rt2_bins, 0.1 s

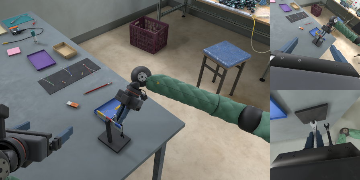R 901 174 100, -20 71 -68, -96 -28 -1, 10. L 780 447 382, 59 -61 -53, -70 -71 4, 110. Camera 361 462 851, 60 -41 -69, -57 -82 0

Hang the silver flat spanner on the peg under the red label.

0 127 131 128 128 128 128 241 128 128 128 128 128 128 0
